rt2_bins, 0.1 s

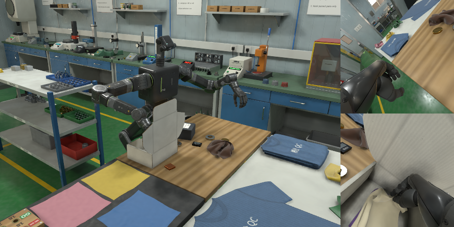R 441 -471 888, 17 1 -99, 98 8 17, 0, tips 14 41 125, 27 48 125, 4 51 126, -13 47 122, -28 48 109. L 512 323 944, 9 -3 -100, -94 32 -9, 30, tips 15 -24 124, 21 -69 125, 4 -69 125, -13 -70 122, -27 -72 109. Base. Camera 1434 -1524 1659, -61 70 -36, 75 66 1

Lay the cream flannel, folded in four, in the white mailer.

0 127 128 125 128 129 128 255 128 128 128 128 128 128 128 128 128 128 128 128 128 128 128 128 128 128 128 128 128 176 128 128 128 128 128 128 128 128 128 128 128 128 128 128 128 128 128 128
